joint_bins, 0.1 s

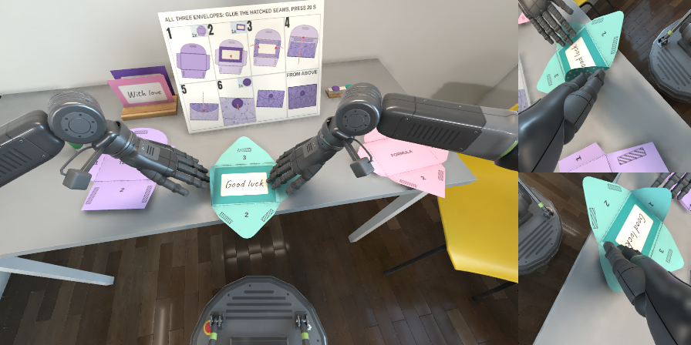R joints 93 45 -93 112 91 -68 -26, 420 -136 22, 1 -32 -95, -3 95 -32, 31, tips 56 103 75, 27 144 97, 5 156 99, -18 145 97, -40 123 85. L joints 70 64 -63 119 91 -77 -34, 395 233 41, -1 24 -97, -9 97 24, 30, tips 55 -104 74, 27 -143 97, 4 -153 102, -18 -145 98, -40 -121 87. Torso joints 186. Base. Head 0 49. Camera 147 0 494, 53 0 -85, 0 -100 0

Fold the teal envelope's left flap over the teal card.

128 128 128 128 128 128 128 77 128 128 128 128 128 128 128 128 128 128 128 128 128 128 128 129 123 125 128 123 123 133 80 128 128 128 128 128 128 128 128 128 128 128 128 128 128 128 128 128 128 128 128 128
